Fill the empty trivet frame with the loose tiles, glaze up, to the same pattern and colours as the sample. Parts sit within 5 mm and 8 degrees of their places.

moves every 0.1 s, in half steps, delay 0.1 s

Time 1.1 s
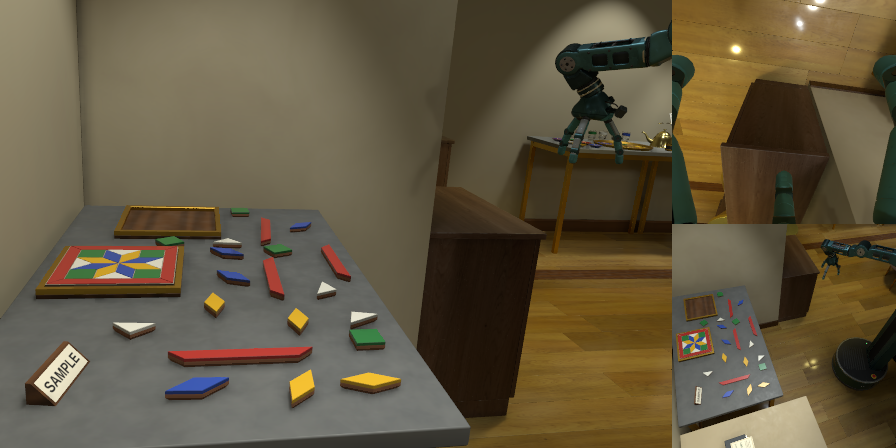C515 R664547634500600500402500517148t500416653i573542653m427542653e695471597

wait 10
R498500498
R493504495500496502500
R484510486498490502500
R475516477497486505500
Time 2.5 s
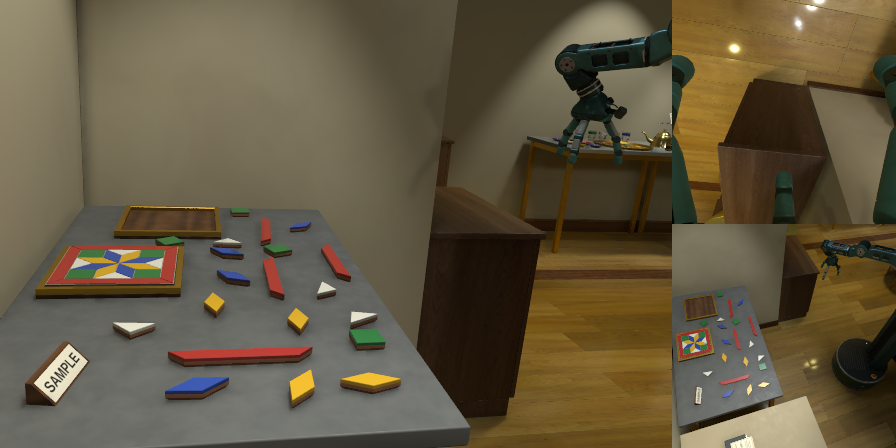C515 R662548633499600500401499514148t500416653i573542653m427542653e694472595

R465526467497480507500e490534475
R453530456497472508500e487538467
R448534447495466511500e488546461
R444540433494460511500
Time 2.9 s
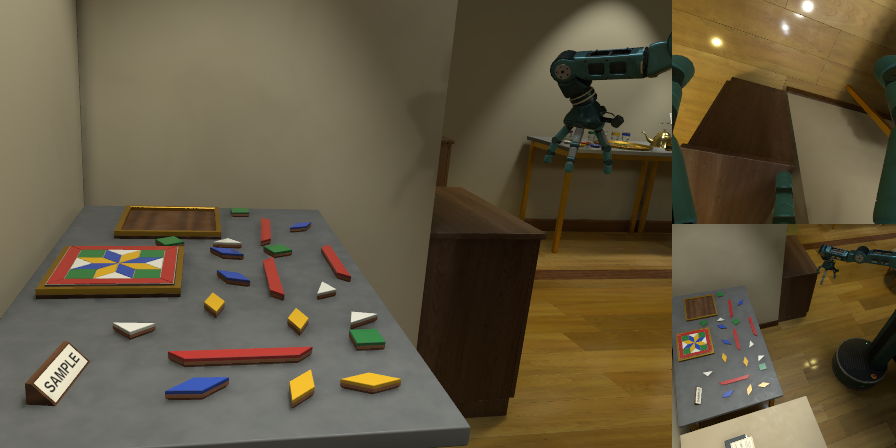C515 R652555624493600496400493494148t500416653i573542653m427542653e692480589

R444544421494456513500
R447544411494450513500
R451548398494446513500
R457548387494442513500
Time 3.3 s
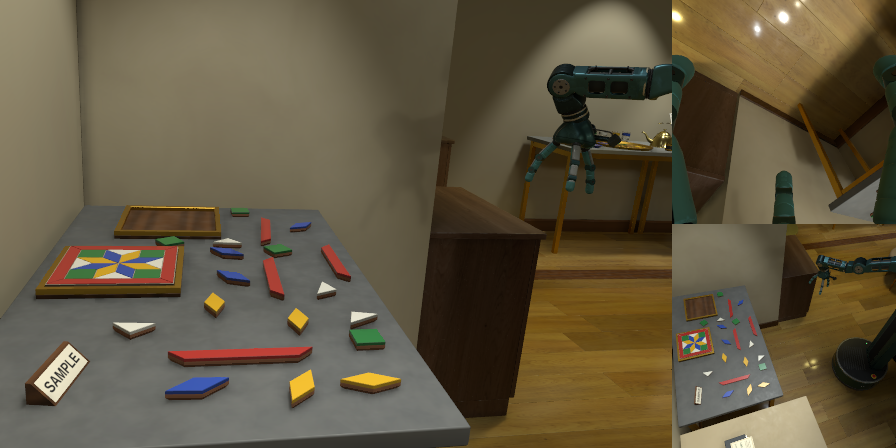C515 R640565604487598487411482458148t500416653i573542653m427542653e691494575

R468548379495438511500
R480544374495434511500
R495542369495430511500
R511540369497428510500
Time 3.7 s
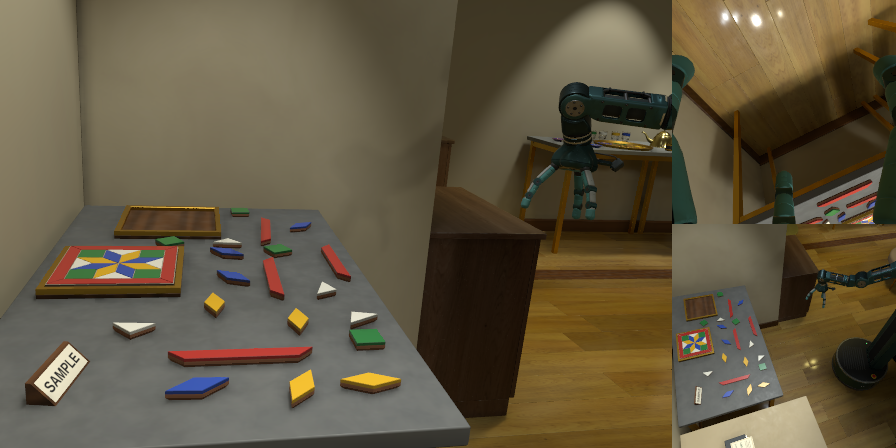C515 R636576572489597476450474417148t500416653i573542653m427542653e696510558

R524536371499428510500
R537530375499428508500
R550524384501426508500
R560518396503428508500
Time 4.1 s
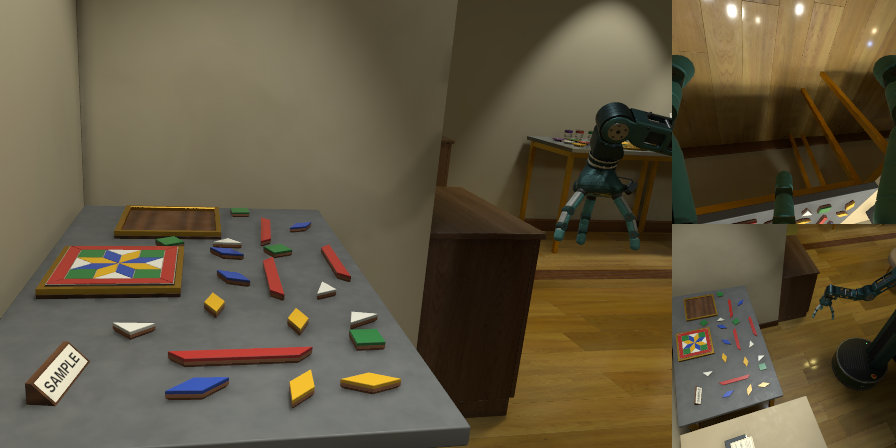C515 R644582548497596473496473404148t500416653i573542653m427542653e711525544

R569514407505428507500
R573508419507432507500
R575502431509434507500
R575496445509438507500
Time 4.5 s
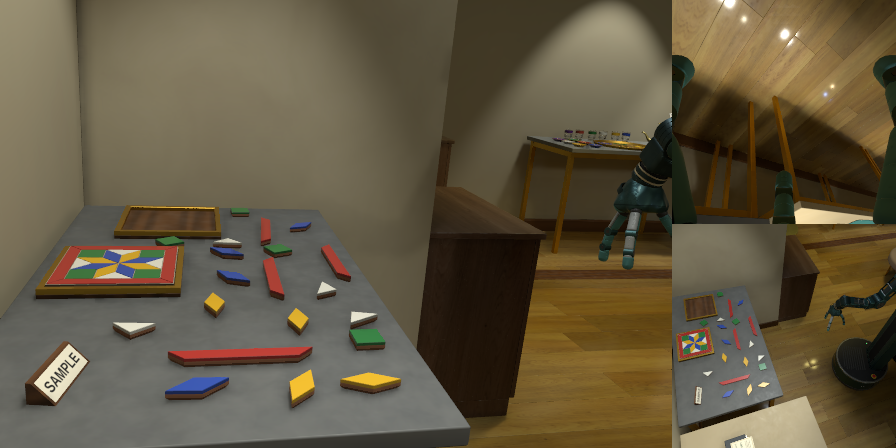C515 R660584530504598480548480414148t500416653i573542653m427542653e730535537

R573492457509442507500
R568488466509446507500
R563486475509452507500
R556484482509458507500
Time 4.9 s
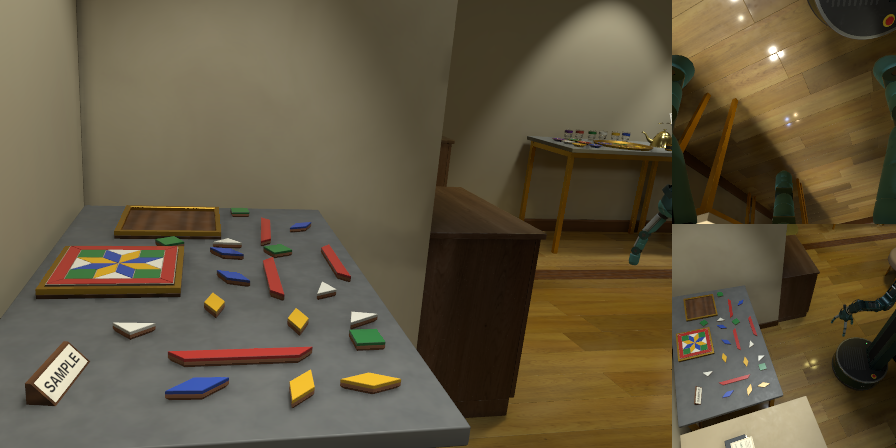C515 R677581522505600492582491443148t500416653i573542653m427542653e747539538

R549484487509462507500
R541484492509468507500
R532486495507474505500
R524488497505480503500
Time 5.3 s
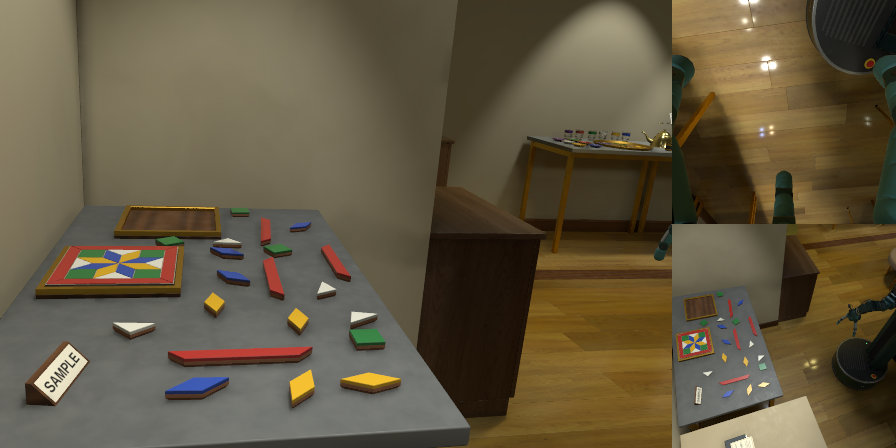C515 R685577520501600499593499463148t500416653i573542653m427542653e757540541

R516492498502488502500
R510494499502492502500
hold
hold
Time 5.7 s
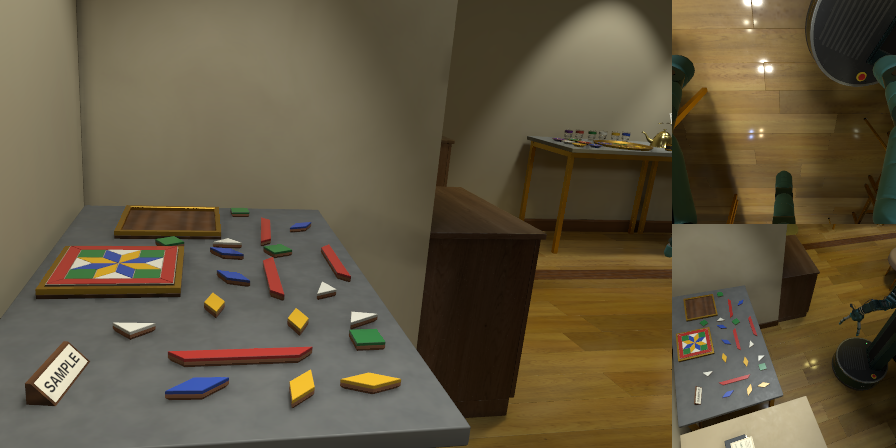C515 R687576520499600500595501469148t500416653i573542653m427542653e760540543

hold
B501500500
B504500500
B509500500
B514500499
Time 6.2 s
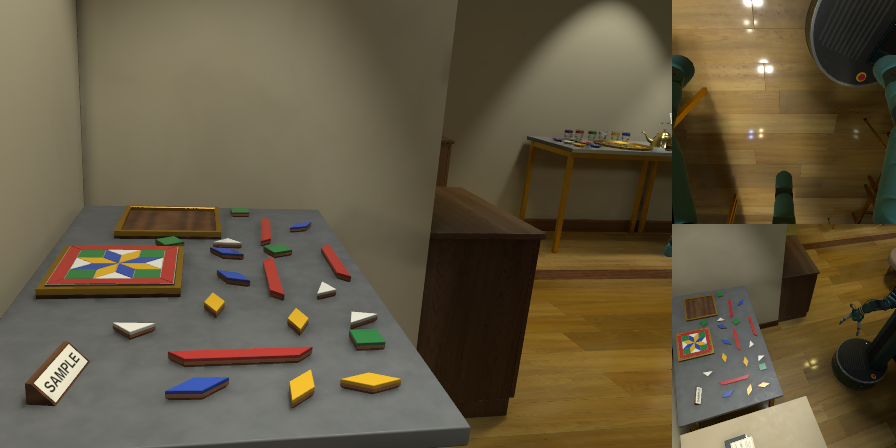C515 R686576520499600500595501468148t500416653i573542653m427542653e758540543

B519500499
B524500499
B529500498
B534500498
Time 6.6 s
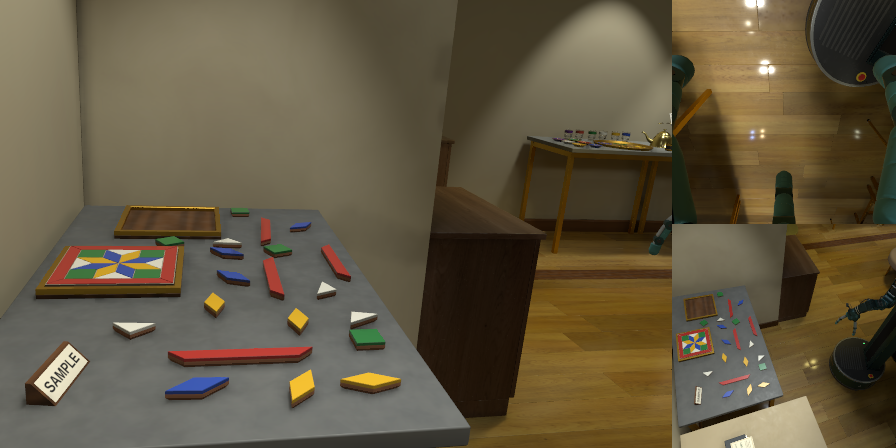C515 R675576522499600500595501468148t500416653i573542653m427542653e748540545

B538500498
B542500498
B546500497
B550500497
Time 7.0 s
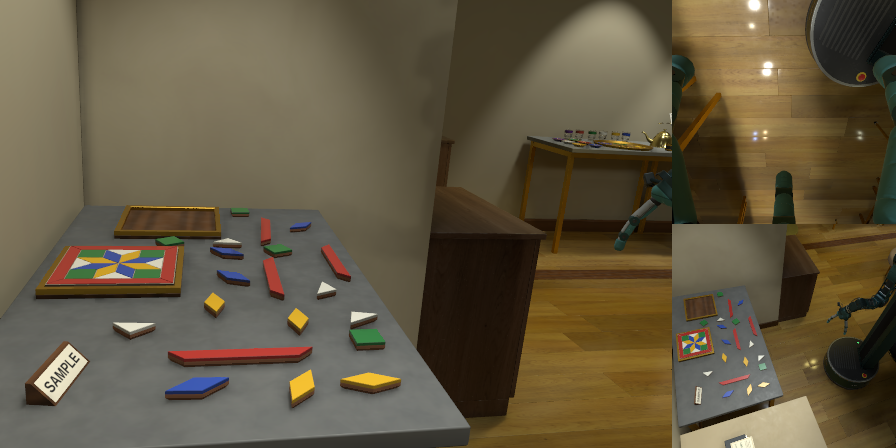C515 R657576526500600500595500467148t500416653i573542653m427542653e730540548

B554500497
B557500497
B560500497
B562500497
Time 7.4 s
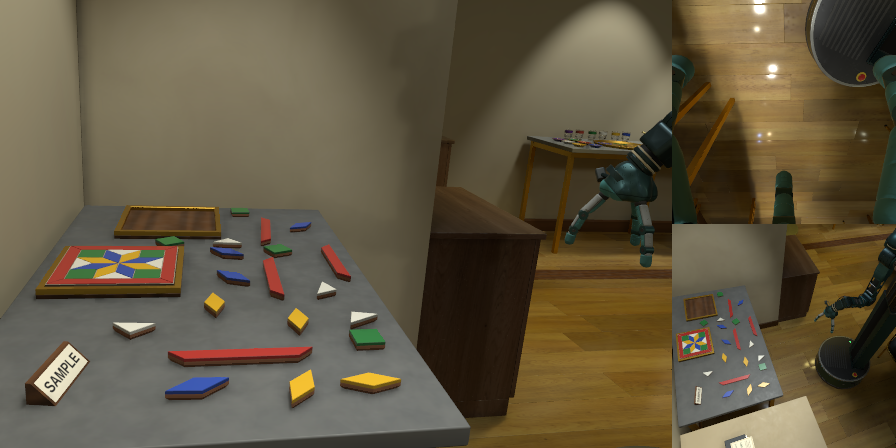C515 R636576531500600500594500467148t500416653i573542653m427542653e705540553

B565500497
B568500497
B570500496
B571500496
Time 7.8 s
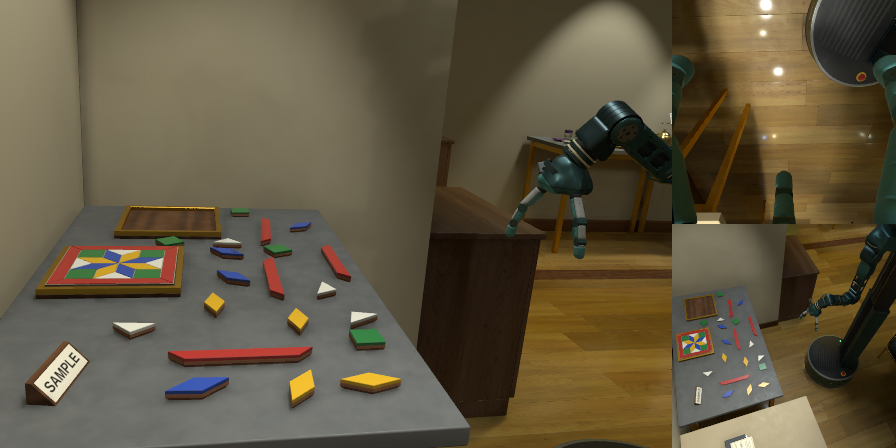C515 R603576538500600500594500466148t500416653i573542653m427542653e676540559

B572500496
B572499496
B573499496
B574500498
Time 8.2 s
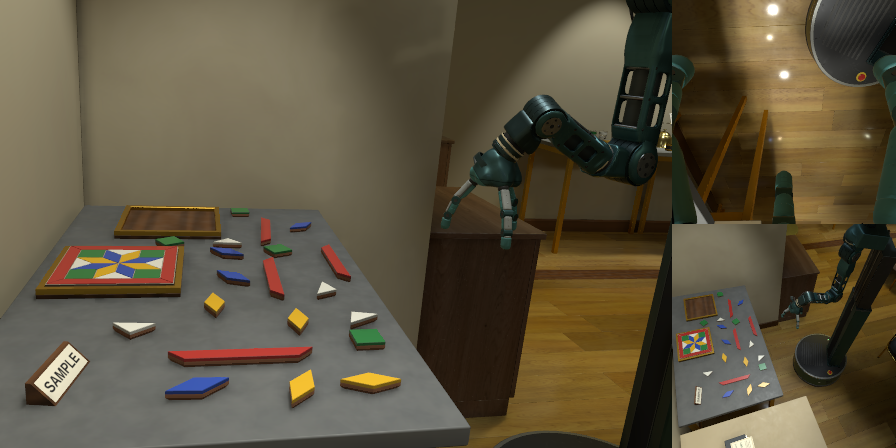C515 R575576545500600500593500464148t500416653i573542653m427542653e644540566

B574500499
B573500497
B571500496
B570500496
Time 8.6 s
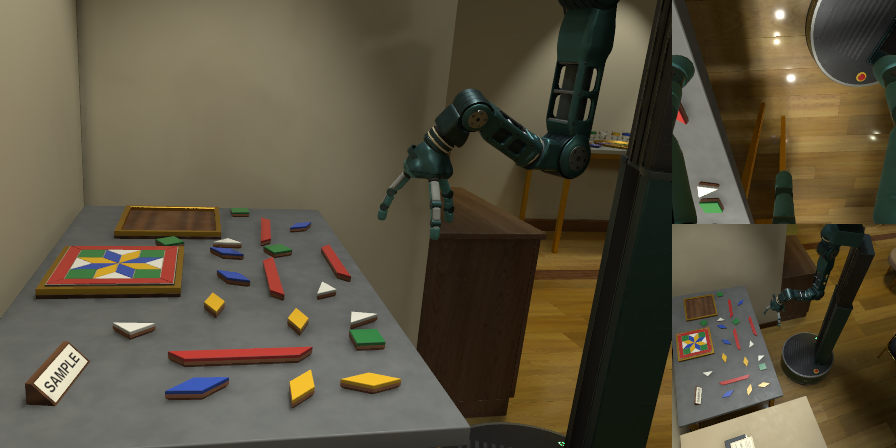C515 R543576553500600500593500464148t500416653i573542653m427542653e613540573

B569500496
B567499496
B564499496
B563500499
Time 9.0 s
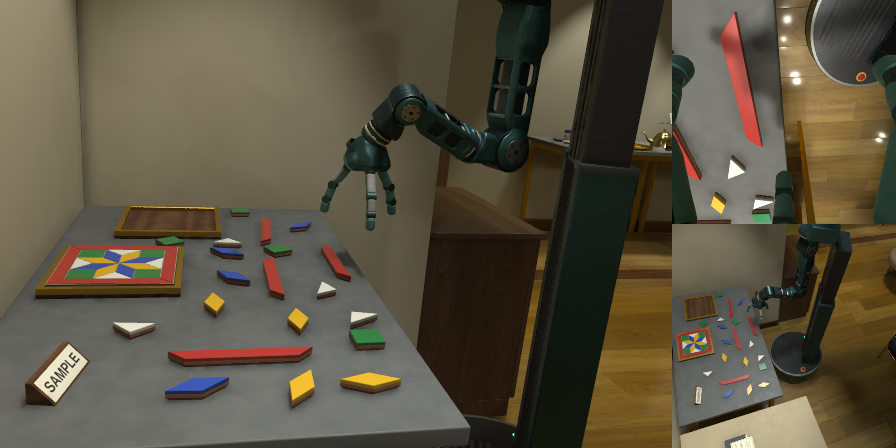C515 R510576562500600500593500462148t500416653i573542653m427542653e584540580

B560500500
R502500500 B556500498
B553500497
B549500497
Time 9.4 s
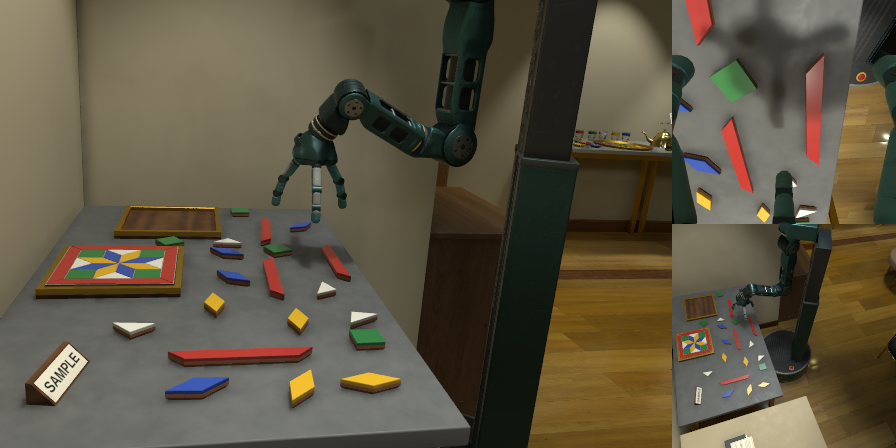C515 R488576567500600500593500462148t500416653i573542653m427542653e559540586

B545500497
B542500498
B537500498
B533500498
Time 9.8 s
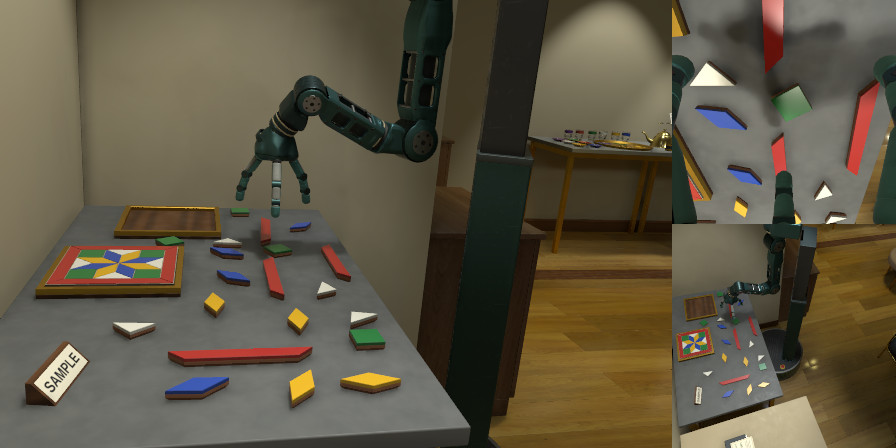C515 R469576573500600500592500462148t500416653i573542653m427542653e541540590

B528500498
B523500499
B518500499
B514500500
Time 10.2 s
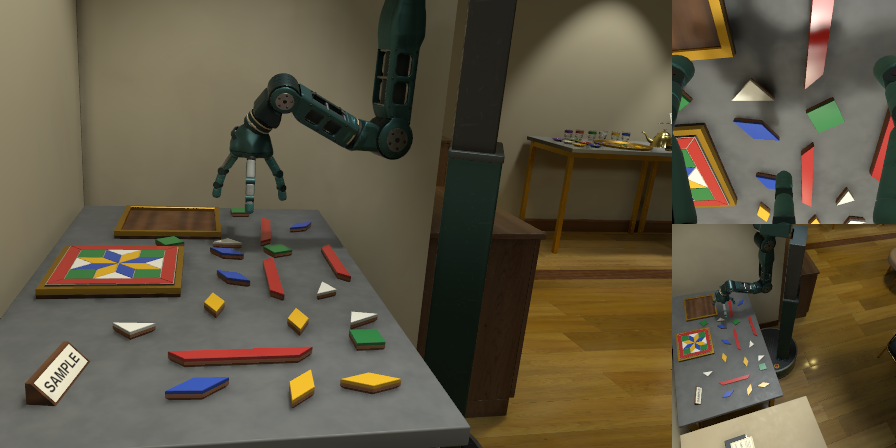C515 R457576576500600500592500461148t500416653i573542653m427542653e531540593

B509500500
hold
hold
hold
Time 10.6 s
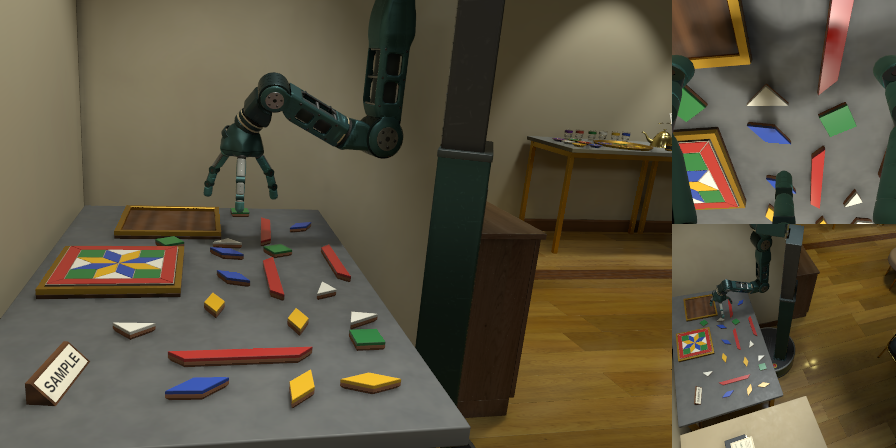C515 R454576577500600500592500461148t500416653i573542653m427542653e529540594

R512510491500496500500t500505500i496498500m504498500
R522524479500492500500t500510500i491495500m509495500
R541542464500484500500t500511500i490494500m510494500
R561554451500478500500t500509500i491495500m509495500
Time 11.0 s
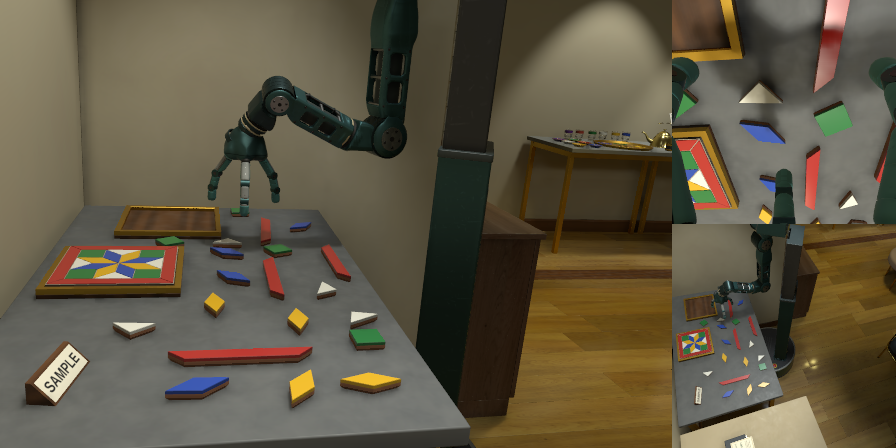C515 R458580574500600500594501465136t500424653i566538653m434538653e533539596

R575554452500474500500t500507500i491495500m509495500
R577546458498474500500t500505500i491495500m509495500
R559530470498480500500t500505500i491495500m509495500
R534514486498488498500t500506500i491495500m509495500
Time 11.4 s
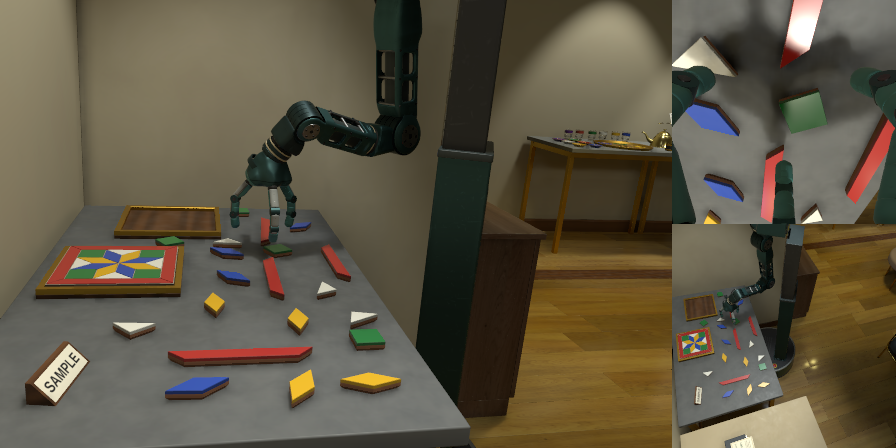C515 R474591564499600501599501484113t500433653i555532653m445532653e541538605

R513506495t500508500i490495500m510495500
R503502497t500508500i490494500m510494500
R500500498500500500500t500508499i490494499m510494499
Rt500508500i490494494m510494494
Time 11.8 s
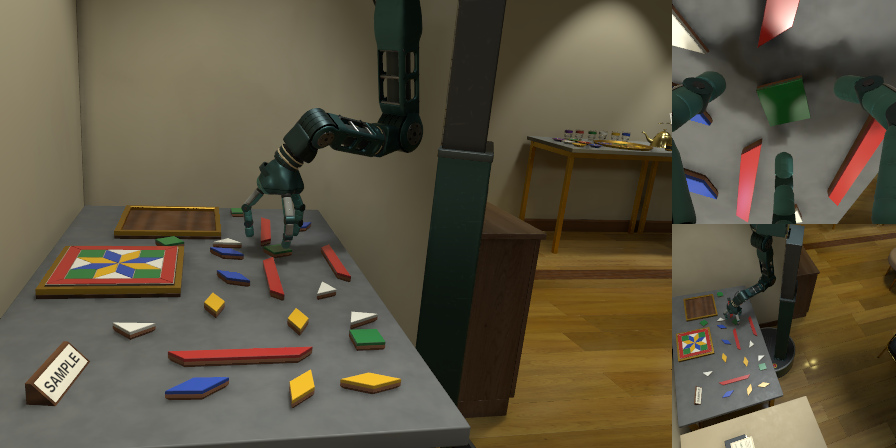C515 R477592563500600500599500487089t500442653i543525653m457525653e541538607

Rt500508500i496497499m504497499
Rt500509500i496498495m504498495
Rt500512494
Rt500502500i495497498m505497498
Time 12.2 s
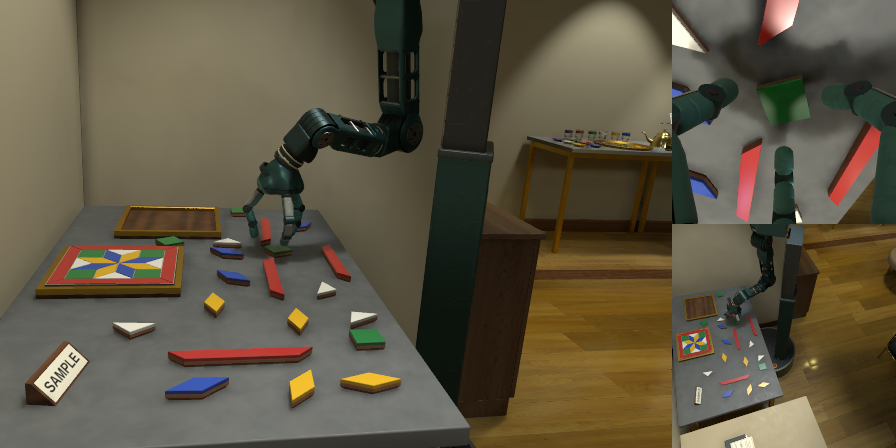C515 R477592563500600500599500487069t500453652i535520648m465520648e541538607

Rt500510499i487493494m513493494
Rt500503498i500500499m500500499
Rt500508497i496498498m504498498
Rt500497498i507504502m493504502
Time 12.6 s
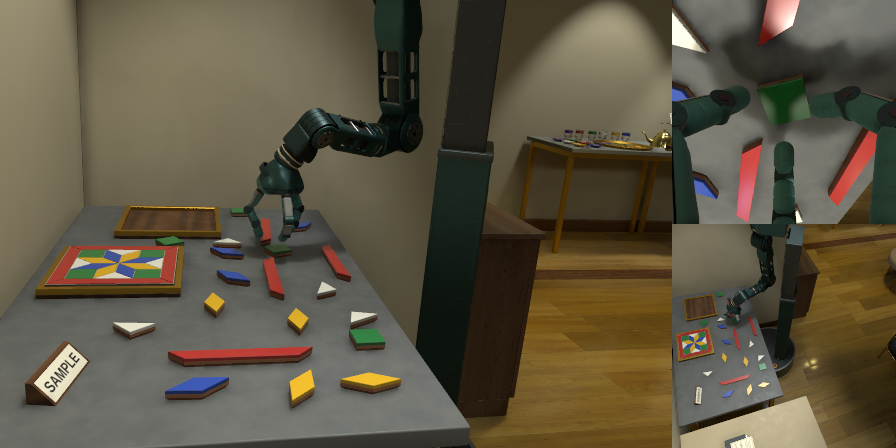C515 R477592563500600500599500487053t500462649i529517644m471517644e541538607

Rt500498500i502501500m498501500
Rt500503500i496498499m504498499
Rt500500498i503502501m497501501
Ri504502501m496502501
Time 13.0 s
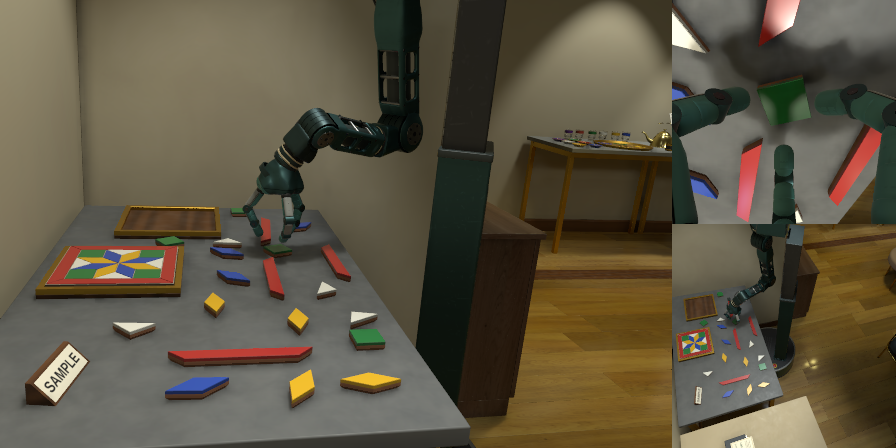C515 R477592563500600500599500487053t500463648i529517645m471517645e541538607

hold
R500504500
R498508500
R496518501
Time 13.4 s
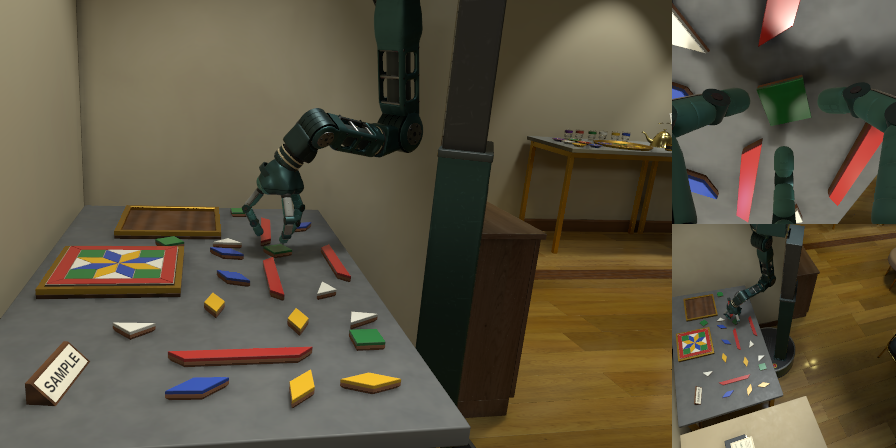C515 R476593563500600500599500487061t500461646i534520646m466520646e541538607

R496526501
R498532500500498500500
R500532500
R500524500
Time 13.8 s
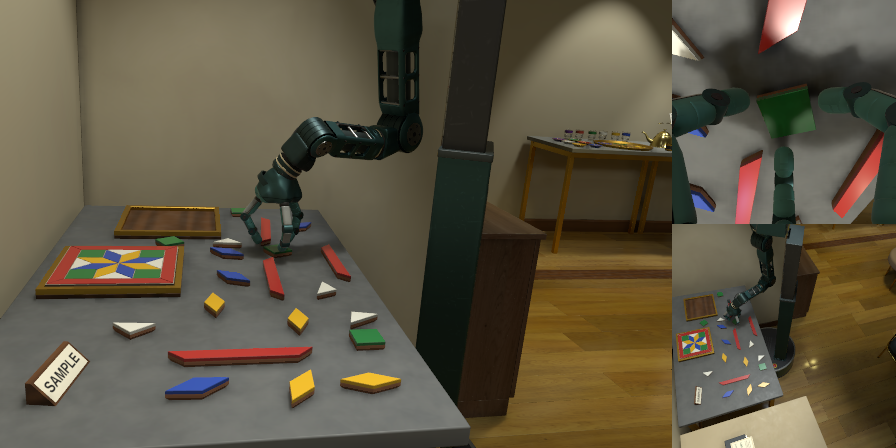C515 R476598563500600500599500488062t500461646i534520646m466520646e541538606

R500516500
hold
hold
Rt500502497i498499496m502499496
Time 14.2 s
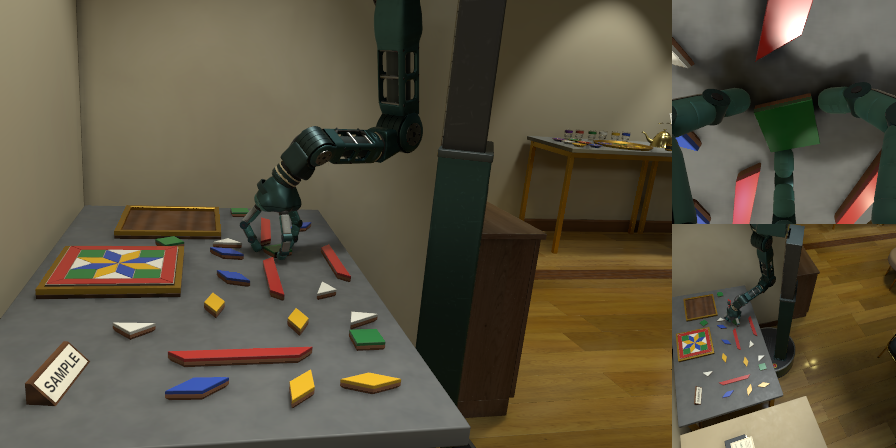C515 R476601563500600500599500488061t500461646i534520646m466520646e541538606

Rt500506492i496498493m504498493
Rt500505493i496498493m504498493
Ri496498495m504498495
R500500500t500500501i495497497m501500500
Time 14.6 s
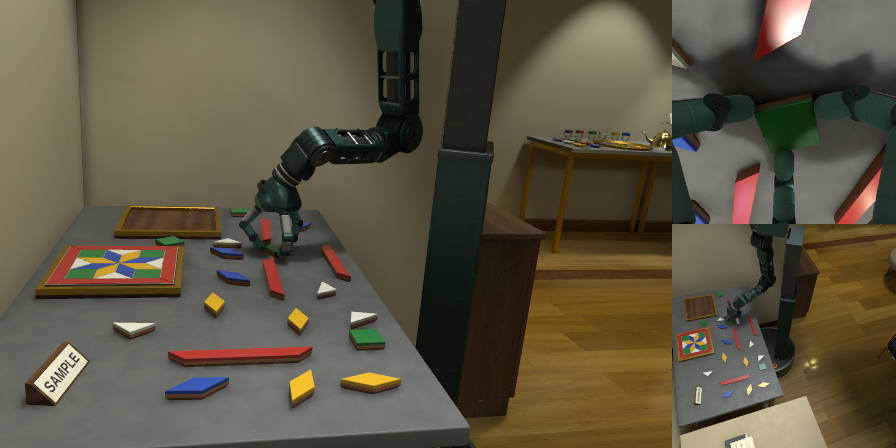C515 R476601563500600500599500488051t500466639i529517638m470517638e541538606

Rt500498505i498499500m503498500
Rt500503503i495497499m506496498
Rt500508500i493496498m510494496
Rt500508497
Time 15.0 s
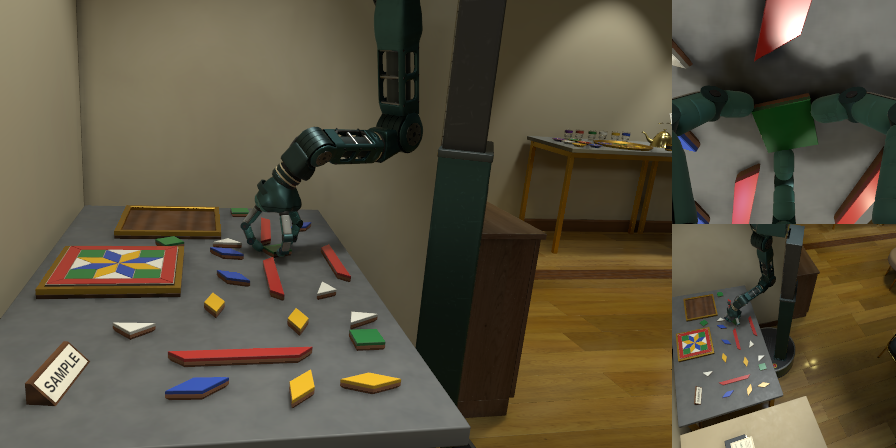C515 R476601563500600500599500488049t500466643i527516638m472516638e541538606

Rt500509495i492495495m509494494
Rt500509494i492495495m509494494
Rm508494494
Ri493495496m508494495
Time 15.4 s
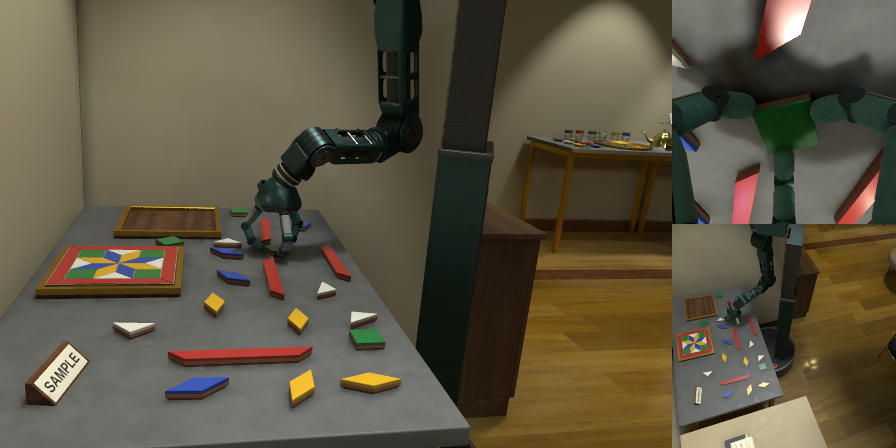C515 R476601563500600500599500488048t500466641i527516637m472516637e541538606

hold
R500494500t500508496i493495496m508494496
R500486500i493495496m508494496
R500478500i493495496m508494496
